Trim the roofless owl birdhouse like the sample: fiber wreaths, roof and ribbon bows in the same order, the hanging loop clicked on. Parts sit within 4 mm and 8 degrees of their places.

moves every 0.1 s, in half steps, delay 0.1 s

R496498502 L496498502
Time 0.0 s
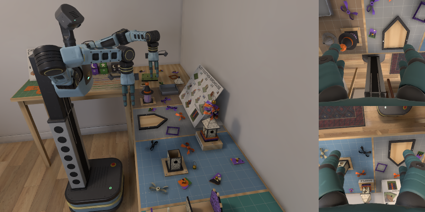C530 R458619478500600500489500599112t519434631i519566631m481566631r481434631e397556432 L485620565500600500511500401112t519566631i519434631m481434631r481566631e431577619

B503503496
B511510484
B521520469
R505500508 L505504508 B532530455
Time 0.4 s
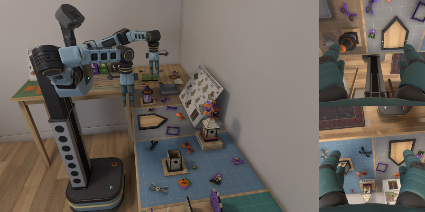C530 R457619477500600501493499600112t519434631i519566631m481566631r481434631e396555435 L488619563500600501507501400112t519566631i519434631m481434631r481566631e438577620

B540537444
B545540437
B545541436
B543539439
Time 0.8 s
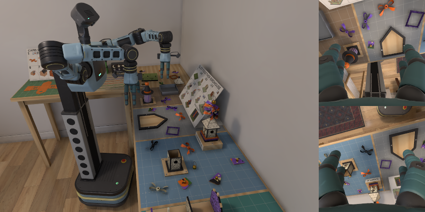C530 R463619480500600500511500599112t519434631i519566631m481566631r481434631e394555447 L509621559500600500489500401112t519566631i519434631m481434631r481566631e468577622

B538535445
B531528456
B521519470
B510509486
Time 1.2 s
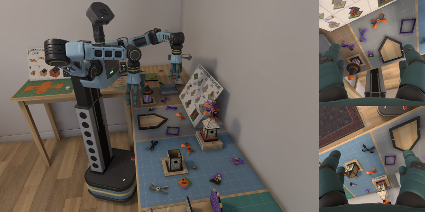C530 R466619480500600500524500597112t519434631i519566631m481566631r481434631e392556457 L522621552500600500476500403112t519566631i519434631m481434631r481566631e490577620

hold
hold
hold
hold
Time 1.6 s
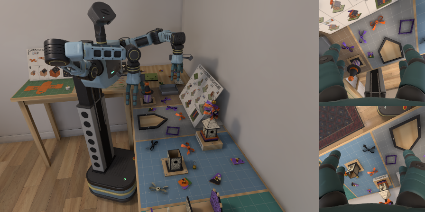C530 R465619479500600500525500597112t519434631i519566631m481566631r481434631e392556457 L521620550500600500475500403112t519566631i519434631m481434631r481566631e491577620

hold
hold
hold
hold
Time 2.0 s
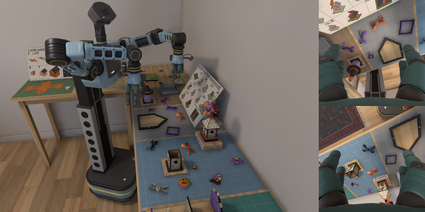C530 R466619479500600500525500597112t519434631i519566631m481566631r481434631e393556457 L522620551500600500475500403112t519566631i519434631m481434631r481566631e491577620

hold
R497500499
R497500488502500499500
R491504471505500497500
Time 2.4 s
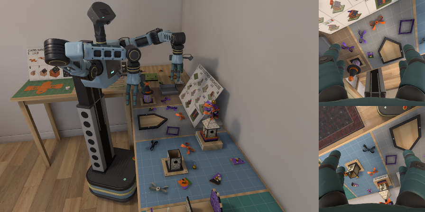C530 R466619479500600500525500597112t519434631i519566631m481566631r481434631e392556457 L522620551500600500475500403112t519566631i519434631m481434631r481566631e491577620

R482508453512500497500e467540476
R474520439518496496500e457556469
R468534433522492496500
R467554440527484496500
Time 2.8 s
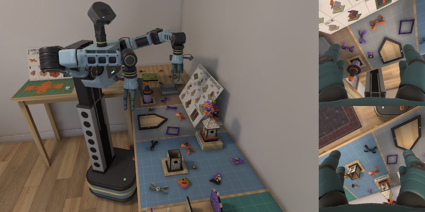C530 R462622469502599510523489597112t519434631i519566631m481566631r481434631e385565452 L522620551500600500475500403112t519566631i519434631m481434631r481566631e491577620

R473576457531474496500e472620460
R487596482535462495500e491636462
R512608507532450489500e521650466
R543610535527440483500e554650474 Le500504496
